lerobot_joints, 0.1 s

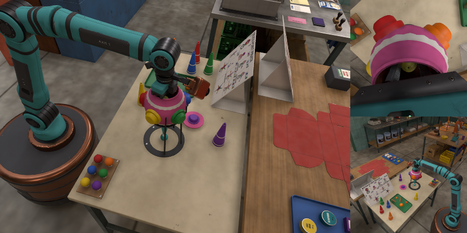R joints 36 11 84 0 85 15, 642 -414 265, 0 0 -100, 77 64 0, 41. Base. Camera 440 -1004 928, 25 59 -77, 94 -33 6
{"j1.pos": 35.5, "j2.pos": 11.2, "j3.pos": 83.8, "j4.pos": 0.2, "j5.pos": 84.8, "j6.pos": 14.5, "grip.pos": 37, "forward.pos": 0.0, "left.pos": 0.0, "turn_left.pos": 0.0}

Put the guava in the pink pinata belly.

{"j1.pos": 35.6, "j2.pos": 11.2, "j3.pos": 83.8, "j4.pos": 0.2, "j5.pos": 84.8, "j6.pos": 14.5, "grip.pos": 36, "forward.pos": 0.0, "left.pos": 0.0, "turn_left.pos": 0.0}
